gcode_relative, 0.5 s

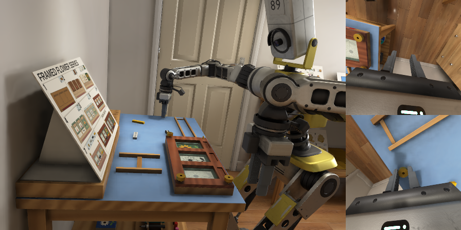R 348 -467 20, 0 0 -100, 46 89 0, 23. L 416 355 121, 0 0 -100, 24 97 0, 36. Base. Camera 783 739 403, -36 -89 -28, -93 34 10

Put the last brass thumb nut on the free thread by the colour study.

T1 G91 G1 X-4.1 Y49.4 Z60.3 A0.3 B0.2 C9.6 S13.6
